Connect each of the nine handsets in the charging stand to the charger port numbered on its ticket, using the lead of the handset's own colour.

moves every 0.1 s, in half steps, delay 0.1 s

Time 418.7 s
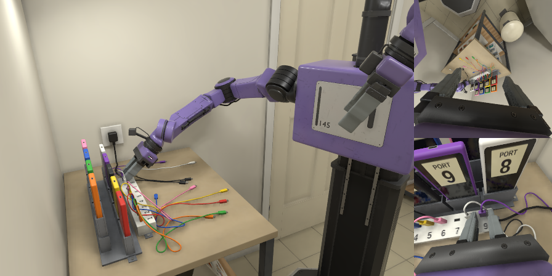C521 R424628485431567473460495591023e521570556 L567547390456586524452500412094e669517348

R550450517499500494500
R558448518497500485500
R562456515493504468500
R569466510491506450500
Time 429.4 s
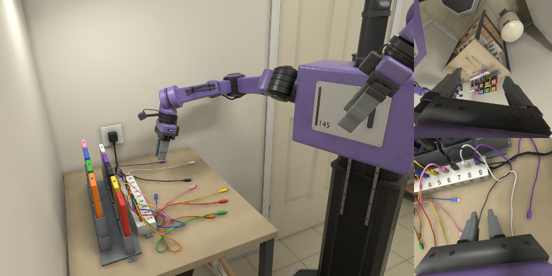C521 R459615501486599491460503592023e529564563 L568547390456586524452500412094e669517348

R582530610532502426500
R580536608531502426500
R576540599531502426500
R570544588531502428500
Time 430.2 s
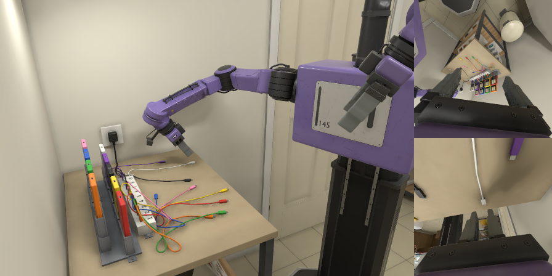C521 R481628530560577522464501593023e515556554 L568547390456586524452500412094e669517348

R505506505506500491500
hold
R502500500
hold
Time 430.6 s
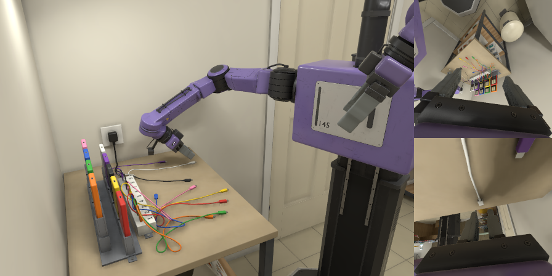C521 R482630531565571525464500593023e514556552 L568547390456586524452500412094e669517348

hold
hold
R502522500
R504542501500500502500
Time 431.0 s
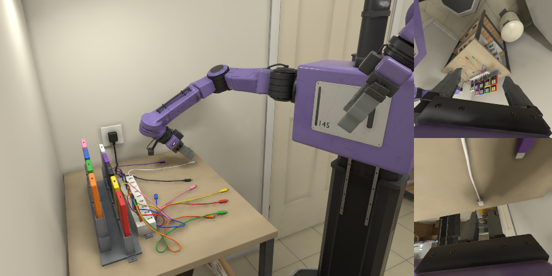C521 R482630531565571525464500593023e513556552 L567547390456586524452500412094e669517348

R506546501
R504534501
R502518500
R502508500500500502477
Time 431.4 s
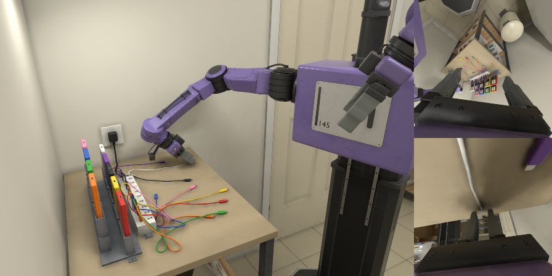C521 R482636531565572525464500593023e512556551 L567547390456586524452500412094e669517348

hold
hold
hold
R500498500
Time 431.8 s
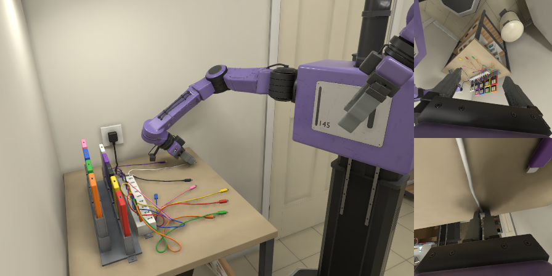C521 R483637531565572525463500593011e512556551 L568547390456586524452500412094e669517348

R498478500
R494452497497500504500
R481428491490500521500
R465416481483500540500
R441414469476500553500
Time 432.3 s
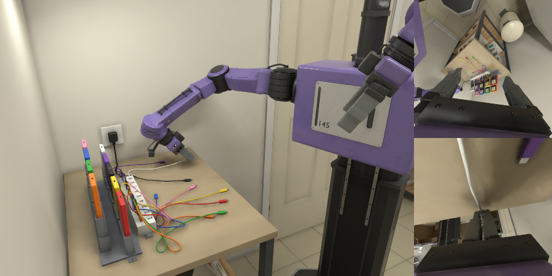C521 R481629530560577523463501593011e518556556 L567547390456586524452500412094e669517348

R414416456475500559500
R393422442473500560500
R378426433473498562500
R370428430473498562500
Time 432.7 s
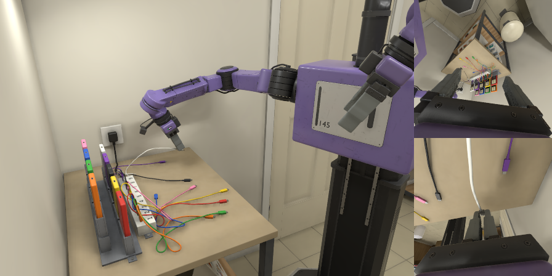C521 R467616522533594511463502593011e521558559 L568547390456586524452500412094e669517348

R366426429472498564500
R364424429474498564500
R365424427474498564500
R363422427474498566500
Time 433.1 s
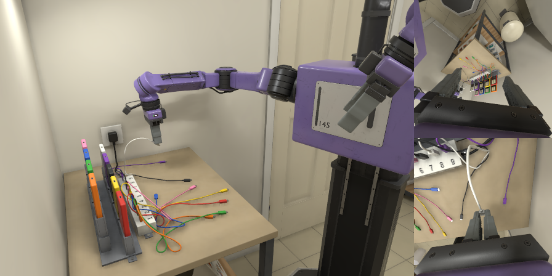C521 R446604511499600496461503592011e517557556 L568547390456586524452500412094e669517348

R365422427474498566500
R368428430474498566500
R374438435474498566500
R388462443474500566500
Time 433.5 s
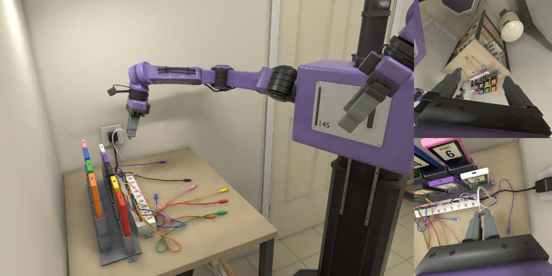C521 R424593499465592482459502591011e514554553 L568547390456586524452500412094e669517348

R407490453476500565500
R435518468481498549500
R459534478488498532500
R479532490493498517500
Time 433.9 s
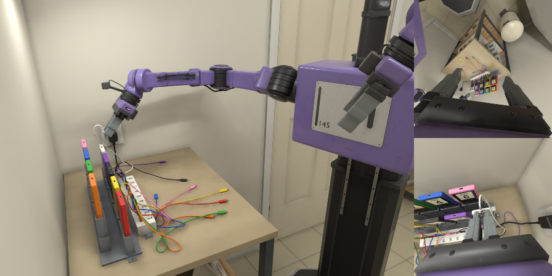C521 R410591492439574471458501591011e514555553 L568547390456586524452500412094e669517348

R491524494
R498512498499500504500
hold
hold
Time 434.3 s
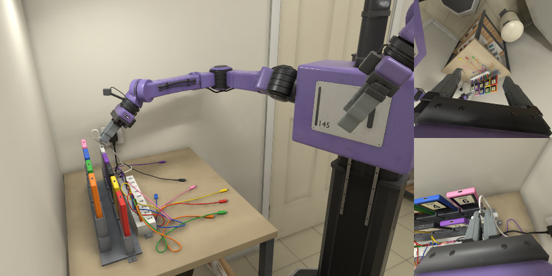C521 R408595491435570470458500591011e514555553 L567547390456586524452500412094e669517348

R500500500
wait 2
R500500500
R500502502
R500506502
R500508502
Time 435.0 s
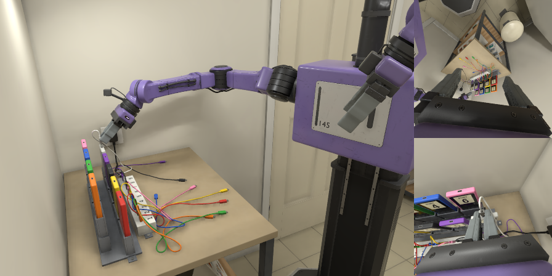C521 R408595491435570470458500591011e514555553 L568547390456586524452500412094e669517348

R500510500
R500512500
R502514500
R502516500
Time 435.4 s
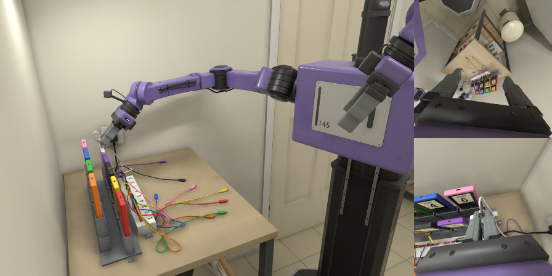C521 R408597491435569470458500591011e514555553 L568547390456586524452500412094e669517348

R502518500
R500520500
R500522500
R498524502
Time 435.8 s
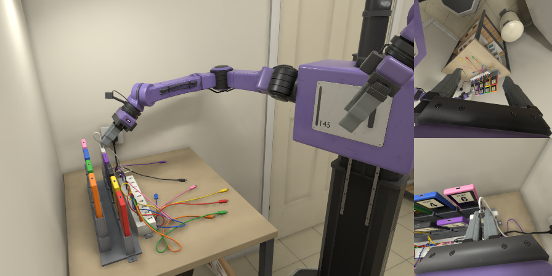C521 R408597491433568470458500591011e515556553 L568547390456586524452500412094e669517348

R498528502
R498530502
R498532502
R500530502
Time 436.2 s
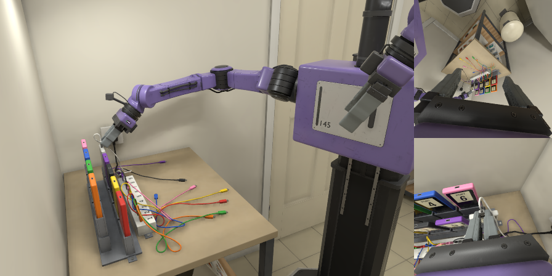C521 R408598491433568469458500591011e515556553 L568547390455586524452500412094e669517348

R500534502
R496504501501500496500
R496504501
hold
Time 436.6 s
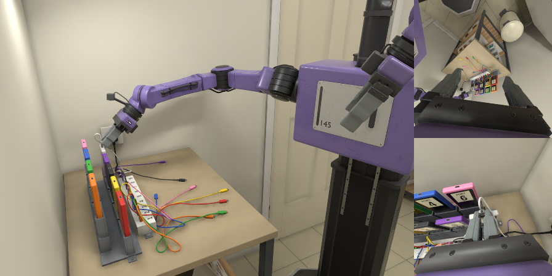C521 R408598491433568469458500591011e515556554 L568547390456586524452500412094e669517348

hold
hold
hold
R500506500503500496500
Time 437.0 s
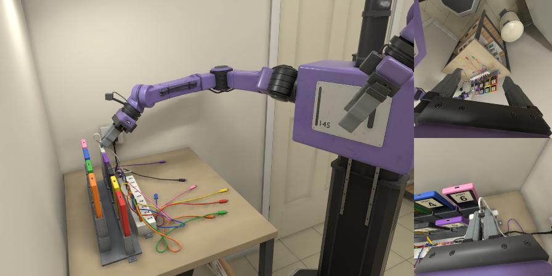C521 R408598491434568469458500591011e515556553 L568547390456586524452500412094e669517348

R500508500
hold
hold
R500506502500500498510
R502502502500500498508
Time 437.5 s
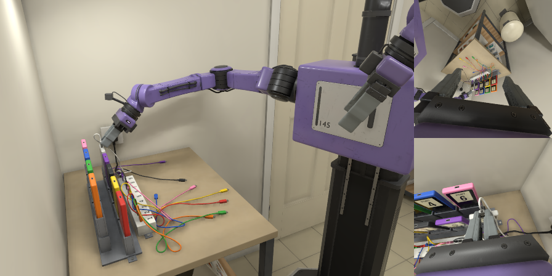C521 R408598491434569470458500591011e514556553 L568547390456586524452500412094e669517348

R517482509
R538460517500500498500
R561456531502500490500
R576466542504502480500
